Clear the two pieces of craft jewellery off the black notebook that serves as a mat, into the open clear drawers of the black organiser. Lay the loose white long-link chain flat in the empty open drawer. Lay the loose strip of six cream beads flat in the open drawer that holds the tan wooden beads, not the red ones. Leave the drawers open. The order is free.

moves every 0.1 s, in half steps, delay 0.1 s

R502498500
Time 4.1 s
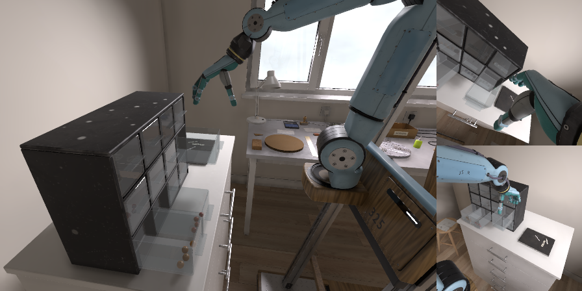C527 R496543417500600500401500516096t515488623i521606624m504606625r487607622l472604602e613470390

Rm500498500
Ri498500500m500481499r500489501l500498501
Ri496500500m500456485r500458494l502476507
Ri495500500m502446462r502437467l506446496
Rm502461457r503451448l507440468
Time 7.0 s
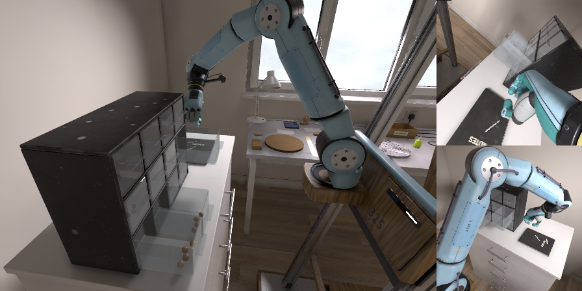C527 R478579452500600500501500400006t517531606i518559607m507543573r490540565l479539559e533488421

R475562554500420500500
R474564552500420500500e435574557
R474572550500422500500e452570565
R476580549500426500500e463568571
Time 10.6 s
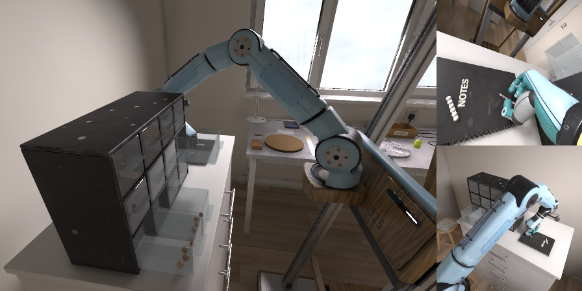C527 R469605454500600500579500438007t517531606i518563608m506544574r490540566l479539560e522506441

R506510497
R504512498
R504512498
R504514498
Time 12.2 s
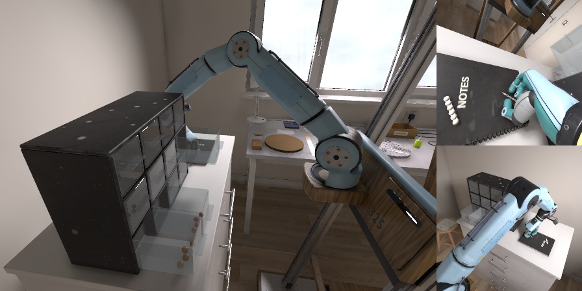C527 R469611453500600500577501437007t517531606i518563607m506544574r490540566l479539560e521508442

hold
hold
R502500500
Rt500503500i500497500
Rt500505500i500495500
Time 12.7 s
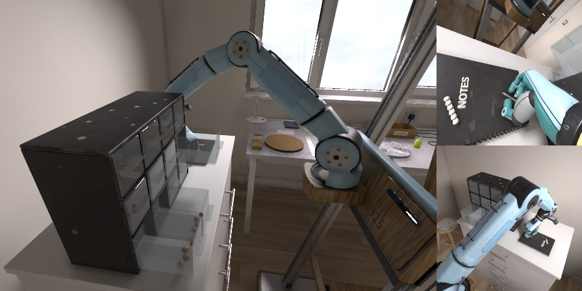C527 R469611453500600501577501437006t517532606i518562608m506544574r490540566l479539560e521508442

hold
R502498498i500495500
Ri500495500
Rt500501500i500495500
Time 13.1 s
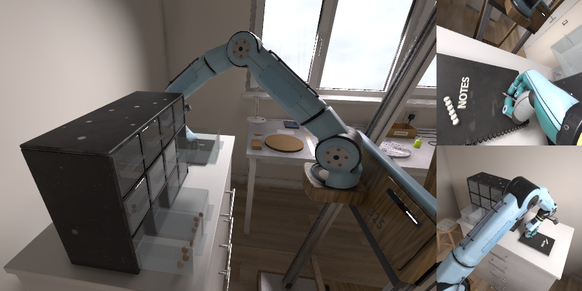C527 R469610453500600501577501437000t517536606i519555608m506543574r490540566l479539560e521508442

Rt500502500i500495500
Rt500503500i500496500
hold
Rt500501500i500499500
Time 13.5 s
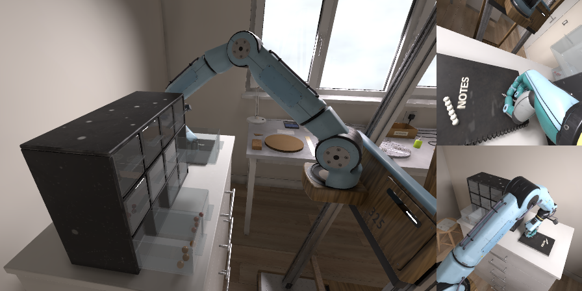C527 R469610453500600501577501437000t517538606i519552608m506543574r490540566l479539560e521507442

Rt500501499i500498499m500500499r500500499l500500499
Rm500500497r500500497l500500498
R502500500i501497499l500500497
Rm500500497r500500497
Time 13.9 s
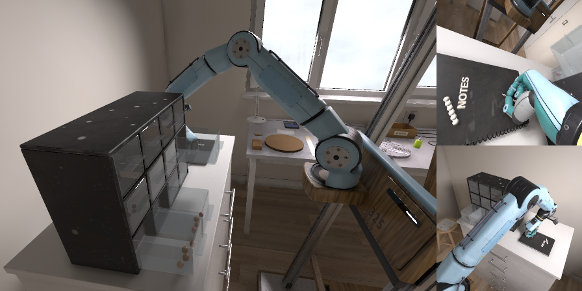C527 R469610453500600501577501437000t517538606i519552608m506544572r490540564l478539558e521507442

hold
hold
R502494500
R502490500
